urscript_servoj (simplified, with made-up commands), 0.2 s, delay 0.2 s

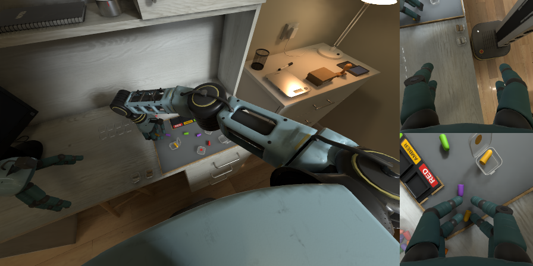R joints 82 -16 -107 38 90 -89 -89, 505 28 28, -5 -28 -96, -82 56 -12, 13, tips 19 -14 131, 19 15 131, -19 15 131, -19 -14 131. L joints 116 94 -115 124 -68 83 -161, 346 295 164, -7 -42 -91, -99 17 -1, 112, tips 19 66 131, 19 -66 131, -19 -66 131, -19 66 131. Torso joints 627. Base. Head -22 57. Camera 118 -23 564, 50 -20 -84, -37 -93 0
right: servoj([1.4240, -0.2765, -1.8726, 0.6711, 1.5699, -1.5566, -1.5550])
right: rq_move(226)
right: set_thumb([0.019, -0.014, 0.131])
right: set_index([0.019, 0.015, 0.131])
right: set_middle([-0.019, 0.015, 0.131])
right: set_ring([-0.019, -0.014, 0.131])
left: servoj([2.0159, 1.6465, -2.0025, 2.1595, -1.1826, 1.4448, -2.8136])
left: rq_move(0)
left: set_thumb([0.019, 0.066, 0.131])
left: set_index([0.019, -0.066, 0.131])
left: set_middle([-0.019, -0.066, 0.131])
left: set_ring([-0.019, 0.066, 0.131])
set_torso([0.627])
set_base([0.000, 0.000, 0.0000])
set_head([-0.3826, 0.9962])

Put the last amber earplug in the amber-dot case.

right: servoj([1.4203, -0.2749, -1.8735, 0.6733, 1.5674, -1.5524, -1.5533])
right: rq_move(245)
right: set_thumb([0.019, -0.010, 0.131])
right: set_index([0.019, 0.010, 0.131])
right: set_middle([-0.019, 0.010, 0.131])
right: set_ring([-0.019, -0.009, 0.131])
left: servoj([2.0156, 1.6442, -2.0030, 2.1578, -1.1820, 1.4440, -2.8136])
set_base([0.000, 0.000, 0.0001])
